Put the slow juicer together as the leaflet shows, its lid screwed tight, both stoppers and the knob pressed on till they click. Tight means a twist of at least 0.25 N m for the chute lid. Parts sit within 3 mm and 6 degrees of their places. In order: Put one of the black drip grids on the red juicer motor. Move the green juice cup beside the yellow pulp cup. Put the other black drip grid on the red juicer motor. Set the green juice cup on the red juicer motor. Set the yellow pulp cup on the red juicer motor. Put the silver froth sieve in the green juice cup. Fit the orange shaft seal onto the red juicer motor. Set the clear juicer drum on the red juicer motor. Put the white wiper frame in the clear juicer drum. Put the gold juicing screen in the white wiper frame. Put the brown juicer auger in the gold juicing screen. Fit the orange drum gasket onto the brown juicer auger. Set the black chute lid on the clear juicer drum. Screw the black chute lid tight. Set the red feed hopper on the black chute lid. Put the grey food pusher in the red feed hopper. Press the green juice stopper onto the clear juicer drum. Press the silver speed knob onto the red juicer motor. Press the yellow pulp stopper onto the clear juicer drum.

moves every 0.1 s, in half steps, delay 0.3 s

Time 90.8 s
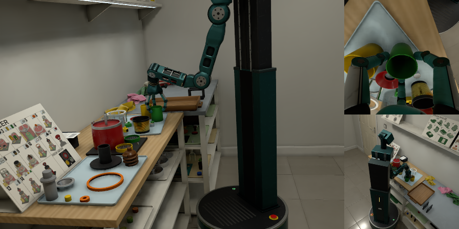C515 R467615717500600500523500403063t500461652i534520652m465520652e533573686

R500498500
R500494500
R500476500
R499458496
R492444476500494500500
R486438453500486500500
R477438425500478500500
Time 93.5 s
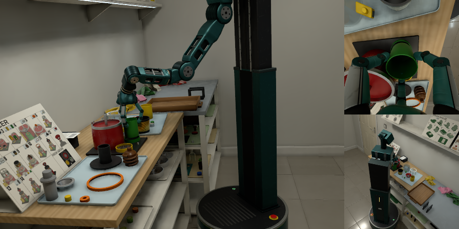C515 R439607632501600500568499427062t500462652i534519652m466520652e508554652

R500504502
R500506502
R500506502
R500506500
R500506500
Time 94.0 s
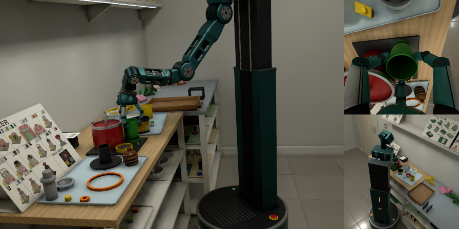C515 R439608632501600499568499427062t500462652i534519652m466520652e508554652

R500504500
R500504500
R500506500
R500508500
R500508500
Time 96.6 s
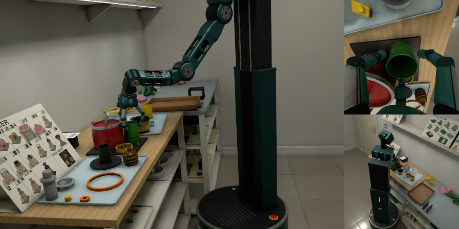C515 R439610633501600499568499427081t500452652i542524653m458524652e509555652

R507480550500496498500
R508486579500492498500
R510490601500490500500
R511492616502490500500
R512492620502492500500
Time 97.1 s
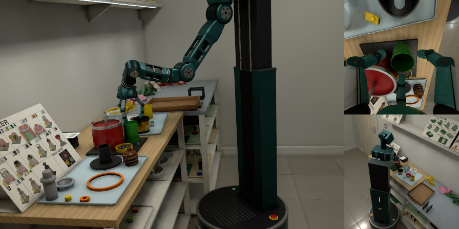C515 R440601638501600499570499428081t500451652i542524653m458524652e509557655

R513494618
R512498610500504500500
R511502606500510500500
R511506606502514500500
R512508612502512500500
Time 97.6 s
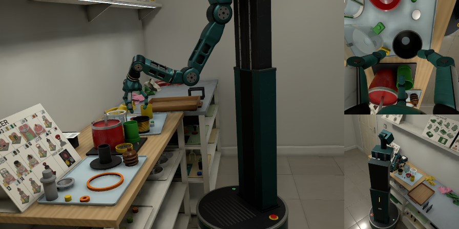C515 R443598669500600500575499434081t500451652i542524653m458524652e516565671

R513508616
R512508620
R512510622502502500500
R513510618
R513510606
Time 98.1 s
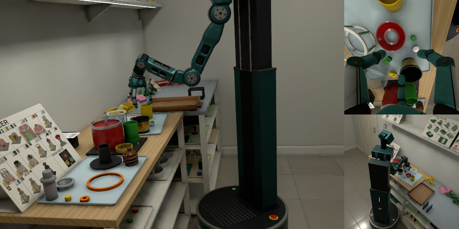C515 R447600699500600499569499427081t500451652i542524653m458524652e519567683

R511510585
R507510562
R503508537
R501504514
hold
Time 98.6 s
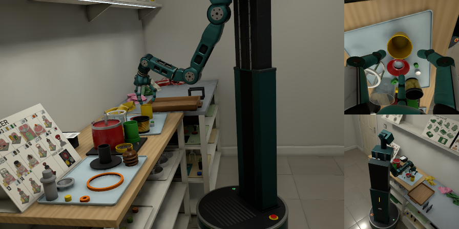C515 R450602728500600500568499427081t500451652i542524653m458524652e520567695

hold
hold
hold
R500516498500498500500
R501532496
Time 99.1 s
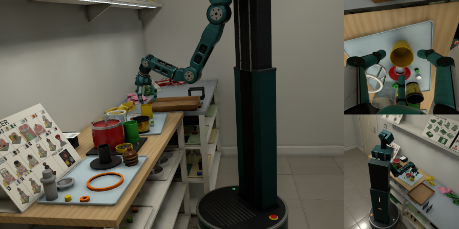C515 R450604733500600500568500427081t500451652i542524653m458524652e520566696

R500540498
R500540500
R500536500
R500526500
hold
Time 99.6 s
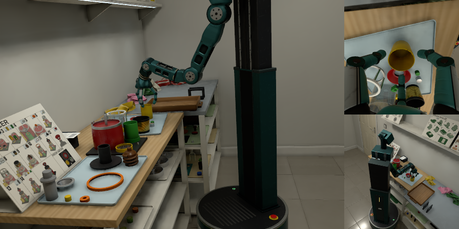C515 R450609733500600500569500427081t500451652i542524653m458524652e522567696

hold
R500500500
hold
Rt500503500i498499500m502499500
Rt500505500i496497500m504498500
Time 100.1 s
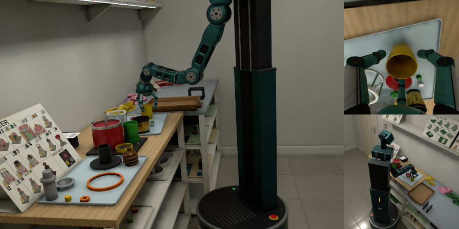C515 R450615733500600500569500427081t500451652i542524653m458524652e523568695

Rt500505500
Rt500505500i495497500m504498500
Rt500505500i495497500m504498500
Rt500505500i495497500m504497500
Rt500505500i495497500m504497500
Rt500501500i499500500m504497500
Rt500505499i493496498m506497499
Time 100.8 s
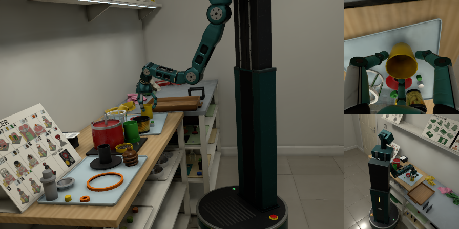C515 R450615733500600500569500427068t500458653i537521653m463521652e523568695

Rt500510497i487492495m512493496
Rt500515495i481489493m517490494
Rt500514496i482490494
hold
R500498498i483490495m517490495
R500494500
R500478500
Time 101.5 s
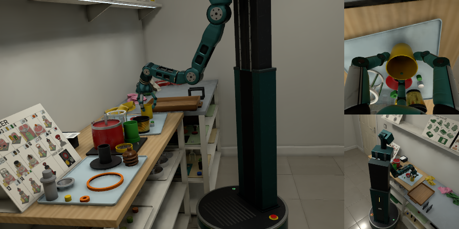C515 R450615733500600500569500427062t500462652i534519652m466520652e523568695

R500460502500504500500
R501452504500518500500
R504448509500534500500
R505436517500546500500
R505426527498554500500
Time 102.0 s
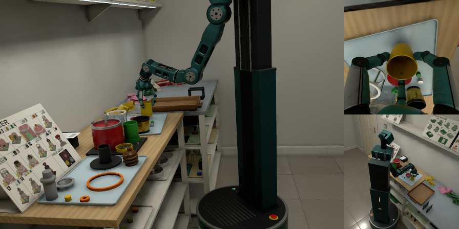C515 R450609733500600500567500425062t500462652i534519652m466520652e522567696

R504420535498554498500
R503420537500548498500
R502436531500538498500
R502458521500526498500
R502480511500512498500
